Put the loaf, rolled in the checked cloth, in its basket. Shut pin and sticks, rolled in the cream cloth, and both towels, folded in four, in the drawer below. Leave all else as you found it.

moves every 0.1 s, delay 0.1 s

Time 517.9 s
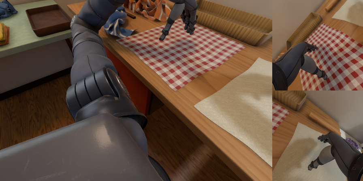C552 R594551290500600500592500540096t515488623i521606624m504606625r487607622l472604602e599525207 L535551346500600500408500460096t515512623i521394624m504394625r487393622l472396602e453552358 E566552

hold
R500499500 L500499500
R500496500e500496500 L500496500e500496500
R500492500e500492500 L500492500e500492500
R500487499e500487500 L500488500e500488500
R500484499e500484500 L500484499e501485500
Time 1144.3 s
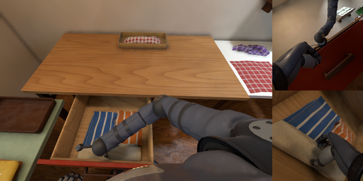C555 R459690278502594465494535594069t515507624i521588626m504594625r488587621l473588609e528610304 L440658242535561571472579445000t514457624i521447625m504449625r488449621l473447609e370584200 E482554

R500492499t500490500i500504500m500498500r500503500l500500501
R500490501t499481501
R500487501t499481501
R500484502l500502499
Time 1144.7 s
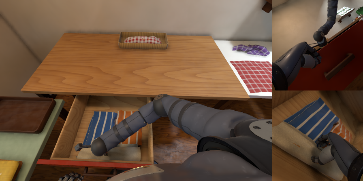C555 R459687277502594465494535594060t515511625i521586626m504587625r488588621l473588609e529609305 L440658242535561571472579445000t514457624i521447625m504449625r488449621l473447609e370584200 E482554

R500482503
R500480504e500490509
R500481504
R500487503l499504499
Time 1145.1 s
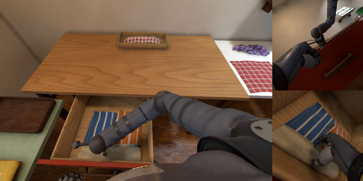C555 R459680278502594465494535594068t515505625i521588626m504588625r488588621l473587610e529606308 L440658242535561571472579445000t514457624i521447625m504449625r488449621l473447609e370584200 E482554

hold
Lt501497499
hold
hold
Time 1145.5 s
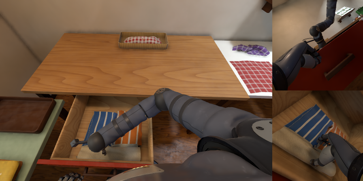C555 R459677279502594465494535594068t515505625i521588626m504588625r488588621l472591609e529605309 L440658242535561571472579445000t515457624i521447625m504449625r488449621l473447609e370584200 E482554

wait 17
R501493503501500500500r500501500
R501486506i500501500m500501500l500501500
R502476510502499500500r500501500
R504470512502499500500t500499500i500502500m500502500r500502500
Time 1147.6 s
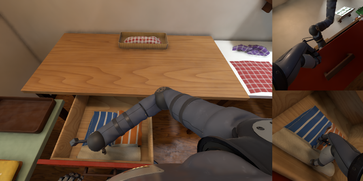C555 R459674280502594466494534594068t515505625i521588626m504588625r488589621l472591609e530604310 L440658242535561571472579445000t515457624i521447625m504449625r488449621l473447609e370584200 E482554

R506465515503499500500l500502499e505481516
R508465517503499500500t500498500i500502500m500502500r500502500l500503499e507479517
R508466519503498500500e509479517
R510468520502498500500t500497500i500502500m500503500r500503500l500504498e512480515
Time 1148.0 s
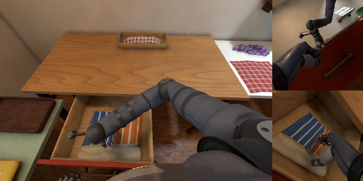C555 R461660287502595470492530595071t515504625i521590626m504590625r488591621l473590609e532597316 L440658242535561571472579445000t515457624i521447625m504449625r488449621l473447609e370584200 E482554

R513468521502498500500r500502500
R516469523503498500500t500496500i500503500m500503500r500503500l500503499
R518470524503498500500
R519471525503498500500t500497500i500503500m500503501r500503500l499505498
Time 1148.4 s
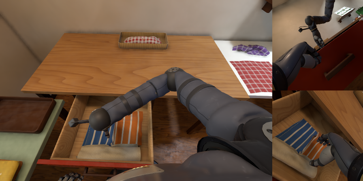C555 R467646296503596474489526596077t515501625i521593626m504593625r488594621l473592608e539588323 L440658242535561571472579445000t515457624i521447625m504449625r488449621l473447609e370584200 E482554

R521473525503497500500m500502500
R523476524503497500500t501498500i500503500m500503500r500503500l500503499e529477510
R524479524502498500500e531478508
R524480524502498500500t500498500i500502500m500502500r500502500l500502499e532480505
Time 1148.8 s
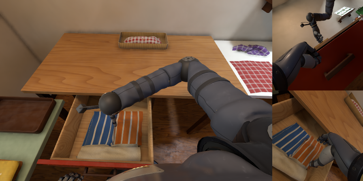C555 R476635306503598478485522597083t515497625i521596626m504596625r487597621l472597606e551579328 L440658242535561571472579445000t515457624i521447625m504449625r488449621l473447609e370584200 E482554

R526482523503498500500
R528483523503498500500t500498500i500501500m500502500r500502500l500501499
R530485524502499500500m500501500
R531485524502499501500t500498500i500502500m500502500r500502500l500502499
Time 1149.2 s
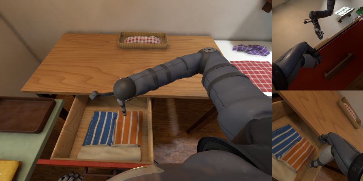C555 R487627317504598482483518597088t515495624i521598626m504598625r487599621l472598605e566571329 L440658242535561571472579445000t515457624i521447625m504449625r488449621l473447609e370584200 E482554

R533486523503498501500t500499500l500500501e543483490
R534487522503498500500t500499500m500502500r500501500l500500501
R535488522503498500500r500501500l500501500
R535489520t500499500i500501500m500502500r500502500l500502499
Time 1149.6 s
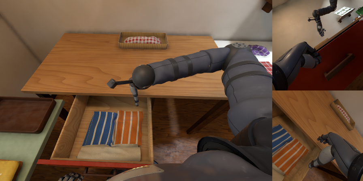C555 R500621327503599486480514597092t515493624i521601626m504600625r487601622l472599605e584565325 L440658242535561571472579445000t515457624i521447625m504449625r488449621l473447609e370584200 E482554

R536490519502498501500t500499500m500501500l500502499
R536492517503498501500t500498500i500501500m500501500l500502499
R536494515503500500500m500501500r500501500
R536494514502501500500i500501500m500502500r500501500
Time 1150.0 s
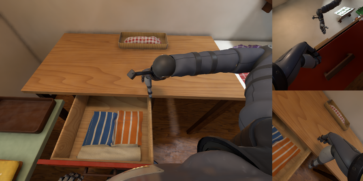C555 R515617335502599490477511597095t515492624i521602626m504602625r487602622l472601604e602561315 L440658242535561571472579445000t515457624i521447625m504449625r488449621l473447609e370584200 E482554

R536494514502501500500t500499500m500501500r500501500
R537494513502501501500t500499500i500502500m500501500r500502500l500501499
R538495512502500501500m500501500r500501500
R539496511502500500500t500499500i500502499m500502500r500501500
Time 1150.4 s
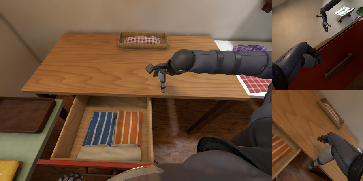C555 R531615341502600493479508597096t515490624i521602625m504603625r487604622l472602604e615558303 L440658242535561571472579445000t515457624i521447625m504449625r488449621l473447609e370584200 E482554

R540496511503501500500m500501500
R540496511t500499500i499502500m500501500r500501500l499504498
R541496510502501500500m500501500r500501500
R541497508502501500500t500499500i500501500r500502500
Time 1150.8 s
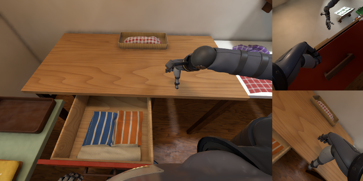C555 R548613346501600496479504598096t515489624i521605624m504605625r487605622l473600604e625555288 L440658242535561571472579445000t515457624i521447625m504449625r488449621l473447609e370584200 E482554

R540498507503501501500t500499500m500501500l500502499
R536499506m500501500
R529499504501501500500e507498478
R520499503501501500500e504500486
